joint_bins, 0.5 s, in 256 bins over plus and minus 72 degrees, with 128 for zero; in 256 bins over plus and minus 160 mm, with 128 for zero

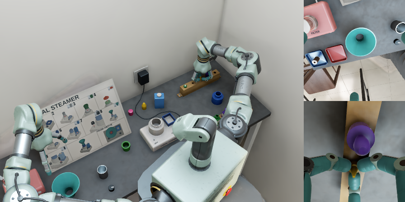R joints 95 71 -115 69 -106 84 10, 456 -599 53, 1 -1 -100, -80 61 -1, 11, tips 0 -14 132, 12 7 132, -11 6 132. L joints 112 46 -97 91 -117 122 -87, 515 286 284, 0 0 -100, 0 -100 0, 142, tips 0 82 147, 71 -41 147, -71 -41 147. Torso joints 401. Base. Camera -239 459 1378, 45 -45 -77, -72 -70 -2

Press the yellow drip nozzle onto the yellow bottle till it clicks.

138 130 127 131 123 140 124 0 128 128 128 128 128 128 128 128 128 128 128 128 128 128 128 128 255 128 128 128 128 128 128 128 128 128 128 128 128 128
